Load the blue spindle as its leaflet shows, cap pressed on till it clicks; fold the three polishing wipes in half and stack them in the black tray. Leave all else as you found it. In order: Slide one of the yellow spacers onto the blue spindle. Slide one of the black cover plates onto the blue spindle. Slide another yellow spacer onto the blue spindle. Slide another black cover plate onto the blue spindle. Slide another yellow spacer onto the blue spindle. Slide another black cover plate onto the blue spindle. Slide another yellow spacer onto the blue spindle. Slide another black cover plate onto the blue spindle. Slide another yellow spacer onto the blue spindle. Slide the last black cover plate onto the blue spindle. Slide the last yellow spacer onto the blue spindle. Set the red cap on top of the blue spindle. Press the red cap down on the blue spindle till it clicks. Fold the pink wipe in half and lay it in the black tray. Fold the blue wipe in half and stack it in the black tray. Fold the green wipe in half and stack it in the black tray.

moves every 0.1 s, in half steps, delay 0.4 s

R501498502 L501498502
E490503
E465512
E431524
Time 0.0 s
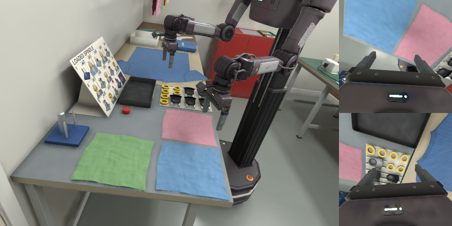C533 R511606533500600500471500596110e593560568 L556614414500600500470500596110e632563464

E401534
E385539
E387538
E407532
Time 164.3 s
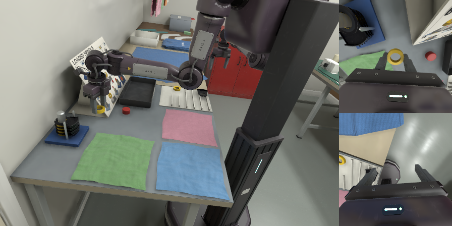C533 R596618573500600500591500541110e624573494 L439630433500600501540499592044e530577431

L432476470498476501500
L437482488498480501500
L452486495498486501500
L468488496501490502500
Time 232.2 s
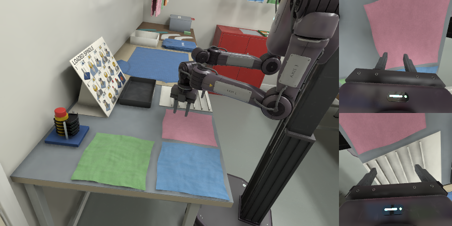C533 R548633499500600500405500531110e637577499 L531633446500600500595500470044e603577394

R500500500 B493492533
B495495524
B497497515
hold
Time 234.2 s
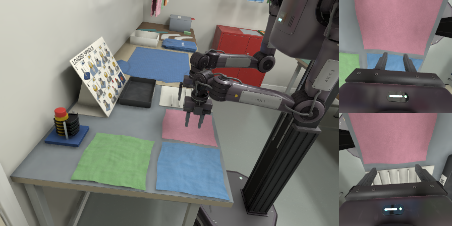C533 R545633482500600500400500506110e632577504 L542633427500600500600500495044e626577394

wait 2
R502510498500500500460 L502510498500500500497
R504522498500500500460 L502524498
R504528498500500500460 L502530498
R504530498 L502530498
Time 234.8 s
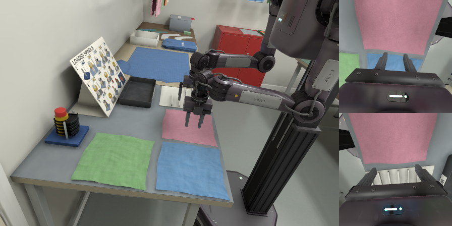C533 R545633482500600500400500506110e632577504 L542633427500600500600500495044e626577394

R504530498500500502460 L502530496
R504530498500502502462 L504530496
R504530498500502500500 L504530498
R504528498 L502528498500502500500
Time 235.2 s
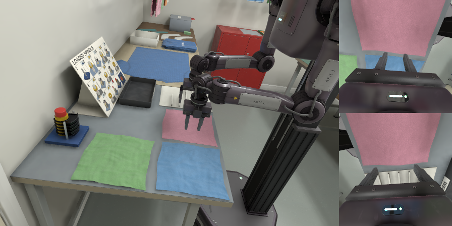C533 R546638481500600500400500506095e632577506 L543638426501600500600499495044e625577393

R502528498 L500528498
R502526500 L502526500
R502520500 L502520502
R502514500 L502512500
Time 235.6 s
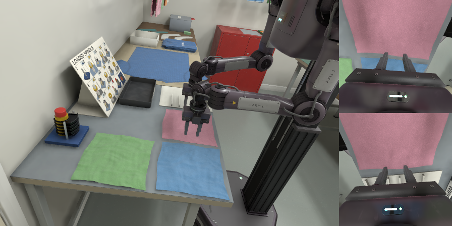C533 R546645481500600500400500507042e631577508 L543645426501600500600499495041e624577390

R502510500 L502510500
R502506502 L502508500
R502504500
hold
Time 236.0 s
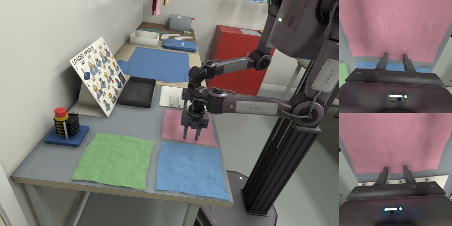C533 R546651480500600500400500506042e629577510 L543651426501600500600499494041e622577389

L502504500500500500500
hold
R502504500500500500490 L502504500500500500490
R502504500500500500490 L502504500500500500490
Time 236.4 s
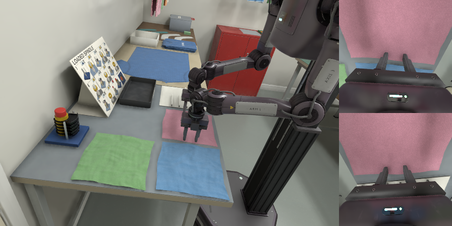C533 R546652480500600500400500506042e629577510 L543652426500600500600500494041e621577389

R502504500500500500490 L502504500500500500490
hold
hold
hold
R502504502500500500490 L502504500500500500492
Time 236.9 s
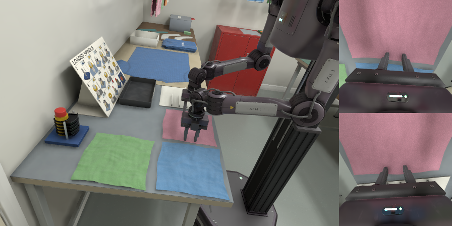C533 R546652480500600500400500506042e628577510 L543652426500600500600500494032e621577389

R502504502500500500490
hold
hold
hold
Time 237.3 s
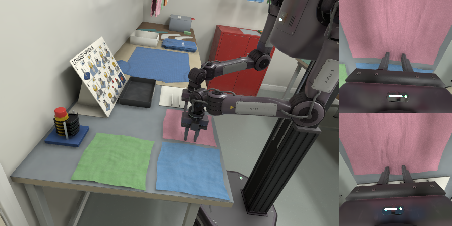C533 R546652480500600500400500506033e628577510 L543652426500600500600500494032e621577389

hold
R502504500500500500493 L504504498500500500492
hold
hold
